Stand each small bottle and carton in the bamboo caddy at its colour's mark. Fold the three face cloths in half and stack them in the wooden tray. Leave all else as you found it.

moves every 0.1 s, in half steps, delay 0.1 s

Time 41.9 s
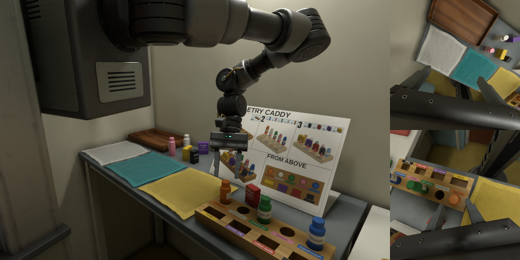C515 R523577407488587453403500524048e570481408 L424529523500600500588500452110e366443513

R472486590519478498500
R466496597523476499500e457478564
R466496595523474499500e454480559
R466496595523474499500
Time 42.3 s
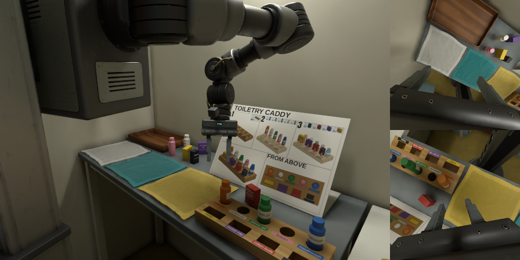C515 R518573424495593463400498510048e563476419 L424529523500600500588500452110e366443513

R464496594523476497500
R464496594523476499500
R462498594522476501500
R459500593521476505500
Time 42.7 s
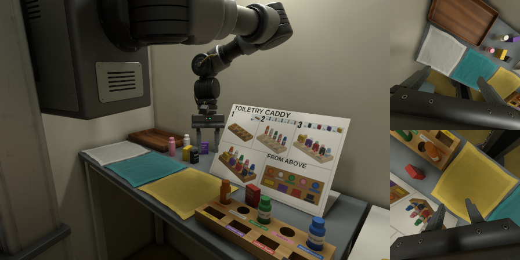C515 R511572443501597477400499492048e554473429 L424529523500600500588500452110e366443513

R453502590519476506500
R451502589519476506500e457494535
R452502588517478506500
R451500589517478508500
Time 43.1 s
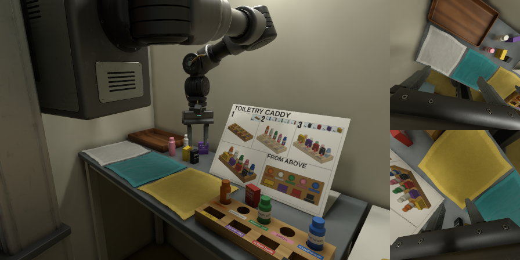C515 R502572461500600491403498475048e545473437 L424529523500600500588500452110e366443513

R449500589517478508500
R452502588519476508500
R452502588519476508500
R452502588517478508500
